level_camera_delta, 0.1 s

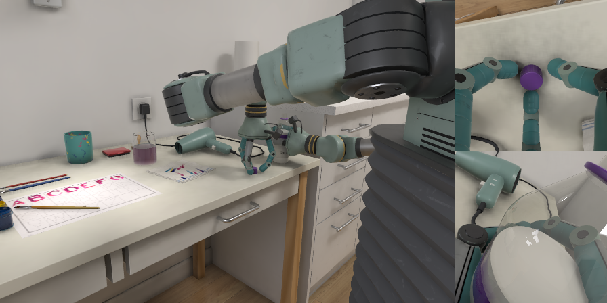R 135 239 1048, -78 1 62, 62 0 78, 0, tips 0 -6 141, 5 2 141, -4 3 140. L 80 292 883, 0 100 0, -41 0 -91, 35, tips 0 28 145, 21 -12 145, -21 -12 145. Camera 309, 0 27 96, 100 -1 0

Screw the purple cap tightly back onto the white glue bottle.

R501502499501500501546t500529477i463481458m534478460 L500502500500500500507t500500501i502498502m498499502
